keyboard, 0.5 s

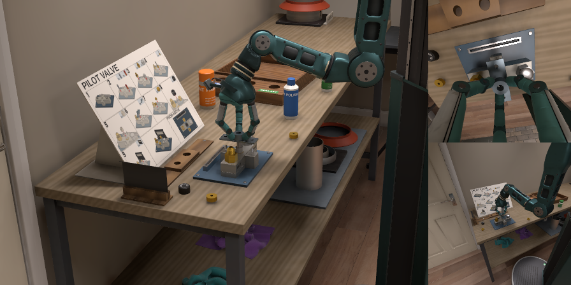R 40 686 1610, 0 100 1, 90 0 43, 23, tips 0 -19 152, 18 11 152, -17 10 152. Base. Camera 1636, -1 40 91, 100 3 0

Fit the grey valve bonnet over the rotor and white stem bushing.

> f25 x15
